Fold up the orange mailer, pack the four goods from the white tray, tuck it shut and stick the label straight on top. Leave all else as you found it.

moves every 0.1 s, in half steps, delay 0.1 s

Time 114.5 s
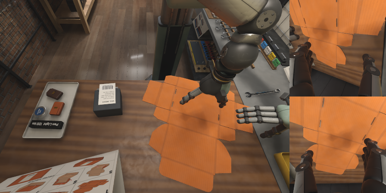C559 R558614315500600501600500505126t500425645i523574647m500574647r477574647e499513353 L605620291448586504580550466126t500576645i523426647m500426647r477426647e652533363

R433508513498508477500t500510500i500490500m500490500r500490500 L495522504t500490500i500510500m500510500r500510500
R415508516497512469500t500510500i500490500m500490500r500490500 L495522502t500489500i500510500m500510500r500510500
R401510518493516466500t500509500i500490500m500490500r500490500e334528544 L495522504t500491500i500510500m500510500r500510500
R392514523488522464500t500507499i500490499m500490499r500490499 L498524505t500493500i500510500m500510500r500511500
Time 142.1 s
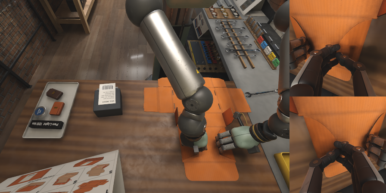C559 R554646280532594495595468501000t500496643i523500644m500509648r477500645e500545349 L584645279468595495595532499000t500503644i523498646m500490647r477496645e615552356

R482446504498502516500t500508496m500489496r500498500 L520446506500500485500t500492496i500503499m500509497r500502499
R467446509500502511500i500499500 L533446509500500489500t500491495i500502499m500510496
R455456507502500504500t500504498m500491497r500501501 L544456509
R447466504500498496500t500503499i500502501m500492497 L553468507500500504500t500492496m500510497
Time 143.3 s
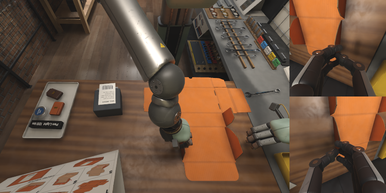C559 R534627280538593494593463502000t500494645i523502646m500508648r477502646e477532351 L604626279462593495593537498000t500502643i523503644m500490648r477500644e636539357

Rt500502499 Lt500503501i500495502m500505499r500495502
Lt500501500
R498498505 L500498509r500499501
Lm500504498
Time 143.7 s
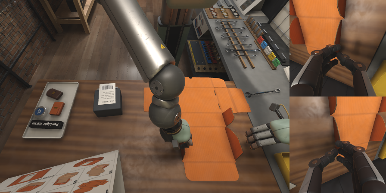C559 R534627280537593495593463502000t500493644i523503646m500508648r477502646e477532351 L604626279463593495593537498000t500505644i523498646m500491648r477496646e636539357

Lt500498499
hold
Ri500499500
hold
R501498506e510498498 L500498509
R493492527498500496500t500499499i500503500m500498498r500503500e471488509 L505490531498502505500t500501499i500497500m500501499r500497500
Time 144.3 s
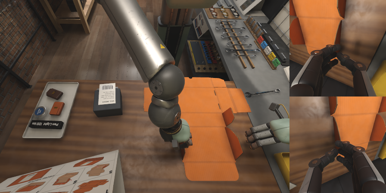C559 R534627280537593495593463502000t500493644i523502646m500508648r477502646e477532351 L604626279463593495593537498000t500505644i523498646m500491647r477496646e637539357

R483480556495500489500t500493500i500509501m500505499r500509501 L513480558496502511500t500508500i500491500m500495499r500492500
R476472583492500486500t500488501i500514501m500510500r500514501 L521472585493502514500t500514500i500486500m500491499r500488500e635522560
R476468603491498484500t500488501i500513501m500510500r500513501 L521466605490502516500t500514501i500487501m500491500r500489501e642542581
R479478615492498488500 L522474613491502513500t500509501e623548592
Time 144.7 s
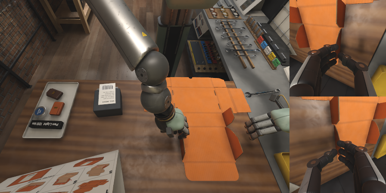C559 R531624291543590491590457503005t500488644i523509647m500511647r477510647e461529358 L606623289457590493590543496006t500511644i523491646m500488646r477489646e658540366

R483490622496498491500t500496500r500504500 L520488618493502510500r500496500
R485500623498498495500 L515500621m500499500
R488506624500500496500 L512506624500500504500
R491510625501500497500e448508554 L510510625
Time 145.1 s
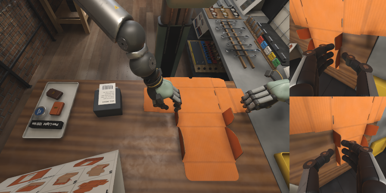C559 R528621313549586488587452506019t500481645i523517647m500518647r477518647e439529372 L610620311451587488587548493020t500519645i523483647m500482647r477482647e682548387

R491514627 L510512625e552502586
R490518623 L513518621501502502500e543492581
R486528620 L516526618
R483544609 L518542608
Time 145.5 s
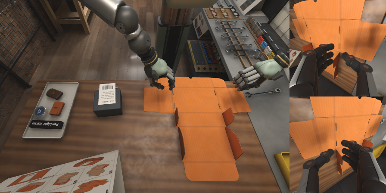C559 R526623340550586487587450506020t500481645i523518647m500518647r477518647e428531385 L612622338450586487587549493020t500520645i523482647m500482647r477482646e695548407

R479556589 L521556589
R481564565e478550539 L518564564
R489562538 L511560534
R495554518 L503554516
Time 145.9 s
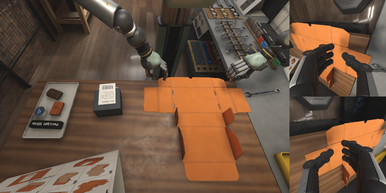C559 R521635363550586487587450506020t500480645i523518647m500518647r477518647e421541395 L617634361450586488587549492020t500520645i523482647m500482647r477482646e700549422

R501544506e506526493 L499544507
R505528502e507524492 L495528502
R507514501e507518492 L493512503500500500500
R512504501e509510487 L486502504
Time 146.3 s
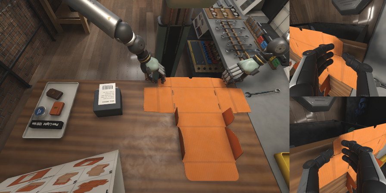C559 R521645365550586488587450506019t500481645i523518647m500518647r477518647e422547394 L617644363450586488587549493020t500520645i523482647m500482647r477482646e699552421

R519502503e514506478 L481500502
R522502501t500497501e517506475 L478500501
R521500502e512502479 L481498502
R521502502 L479500503t500497499
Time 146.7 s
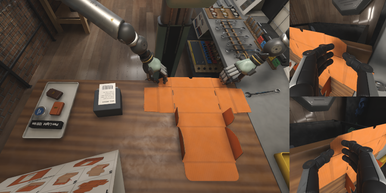C559 R524645365549586488587451506020t500481644i523518647m500518647r477518647e423548391 L614645363451586488587549493023t500522646i523482647m500482647r477482646e698553419

hold
L487504501t500492498
Rt500504501 Lt500490498
Lt500489498
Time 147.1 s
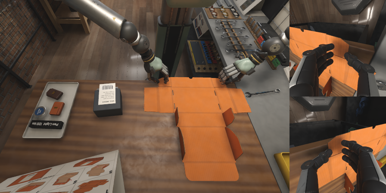C559 R525645365548587487588452506024t500477645i523518647m500518647r477518647e425547390 L613644363452587488588548493027t500526646i523482647m500482647r477482646e698553418

R512502501t500505501 L490500502t500488498
R510494502t500505501 L494492505t500487498
R510484502t500506500 L494484507t500486497
R510476502t500508499 L492476506t500486497
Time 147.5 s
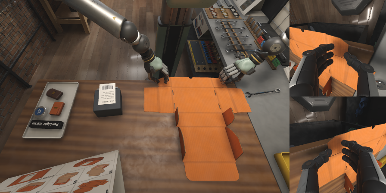C559 R525644365548587488588452506025t500475647i523518647m500518647r477518647e424547390 L613644363452587488587548493025t500524646i523482647m500482647r477482646e698553418

R511470504t500511498 L489472505t500487496
R512468503t500512497 L486470504t500487496
R516470502t500514496 L484472503t500487496
R516474502t500515496 L482476504
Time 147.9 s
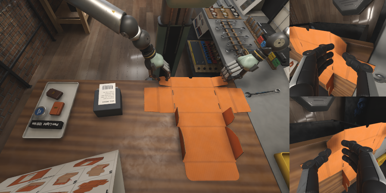C559 R526638365549587488587452506026t500474647i523518647m500518647r477518647e424545391 L613638364451587488587548493021t500520645i523482647m500482647r477482646e699551420

R516482502t500515495 L484484503t500489496
R512492501t500515495
Rt500514495
Lt500495499
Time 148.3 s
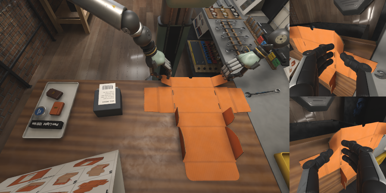C559 R527635365548587487587452506020t500480645i523518647m500518647r477518647e424544390 L611635363451586488587548493015t500514643i523482647m500482647r477482646e699550419

Lt500497500
Lt500499501
Rt500507498 Lt500501501
Rt500505499 Lt500501501
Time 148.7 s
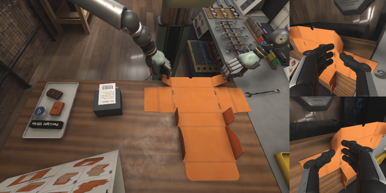C559 R527635365549587487587452506015t500485643i523518647m500518647r477518647e424544390 L611634363451586488587548493015t500514643i523482647m500482647r477482646e699550419

Lt500502501
Rt500503501 Lt500501501
Rt500502501 Lt500501501
Rt500502501
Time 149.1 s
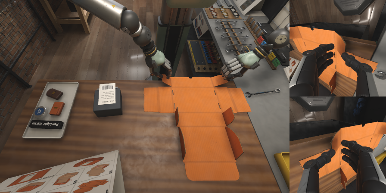C559 R527635365549586487587452506016t500484644i523518647m500518647r477518647e424544390 L611635364451586488587548493020t500519645i523482647m500482647r477482646e699550419

Rt500502500
hold
hold
L495500502t500495499
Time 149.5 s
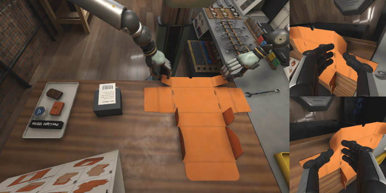C559 R527635365549586488587452506020t500480645i523518647m500518647r477518647e424544390 L611635364451586488587548493023t500522646i523482647m500482647r477482646e699550419

Rt500505499
hold
Ri500499500m500499500r500499500 Lt500494499i500501500m500501500
R510498502i500495500m500495500r500495500 L495500502t500493499i500504500m500504500r500504500
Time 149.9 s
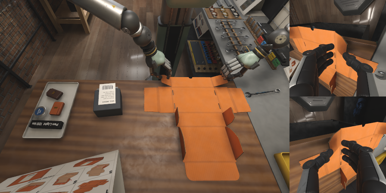C559 R527635365549586488587452506021t500479645i523518647m500518647r477518647e424544390 L611635364451586488587549493023t500522646i523482647m500482647r477482646e699550419

R510494502t500506500i500494500m500494500r500494500 L495496502i500505500m500505500r500505500
R514492502i500494500m500494500r500494500 L490490502t500493499i500505500m500505500
R518488501t500507499i500494499m500494499r500494499 L486486502t500493499i500506500m500506500r500505500
R525486502500500500500t500508499i500494500m500494500r500494500 L479486503499500498500t500493499i500506500m500506500r500505500
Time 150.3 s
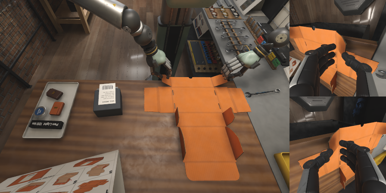C559 R528634365549586488587452506016t500479646i523513647m500513647r477513647e424543390 L610633364451586488587549493016t500519646i523487647m500486647r477486647e699550419

R529488502501500506500t500508499i500494500m500494500r500495500 L474488501499500494500i500506500m500506500r500505500
R536492501501502513500t500508499i500495500m500495500r500495500e553480428 L468492501501498487500t500494500i500506500m500506500r500505500
R540496502501502517500t500507499e572478412 L465498500501496482500t500495500m500505500r500505500
R548504500507502521500t500506500m500498500e602474399 L457502502505498478500t500497501r500505500
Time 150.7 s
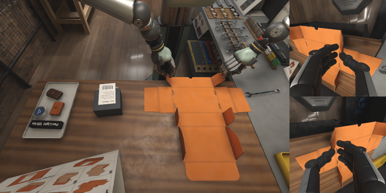C559 R532630365543589487590457505004t500484645i523506647m500506647r477507647e431540380 L606630364456589488590543493002t500513644i523493647m500492647r477491647e697550412

R554508498516504526500 L447506500514498474500t500498502e426512369
R556514499516504526500t500499503r500499500 L441514500514498474500t500500502m500503499e411498367
R554522502506502519500t500498503 L444522501508498479500t500505502i500501499e417490393
R547532503500500511500t500494504i500499500m500494498 L450530505t500502501i500505498m500509497r500503499e436500430
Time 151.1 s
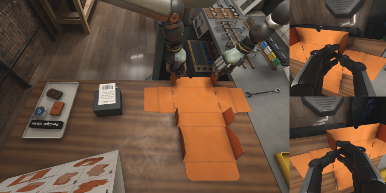C559 R544631365525597495597475501000t500498641i523505647m500510649r477504647e455533360 L594630363474596495597526498000t500502642i523495647m500490649r477496647e683551388

R541538503499500503500t500497502i500496499m500491497r500497499 L457536506
R532544503500500496500t500497502r500496499 L467544504500500504500
R523550503500500491500m500490497 L474552505500500511500
R516548502499500487500i500495498 L482548504499500513500i500503498
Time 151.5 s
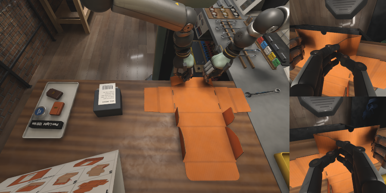C559 R554639365526597495597474501000t500496643i523505647m500508649r477503646e469538353 L584638363474597495597526498000t500505643i523495647m500492648r477498646e673554378

R507542501498500486500m500492497 L491542504499502513500t500498499i500506498m500508496r500501499
R501528502500500489500t500502499i500496498m500492496r500498499 L495528504500502511500t500497499m500508496r500502499
R498516501499500494500t500503499i500495498m500491496 L499516503t500496498i500504498
Rr500498499 L499512503499500503500i500504498m500509496r500502499
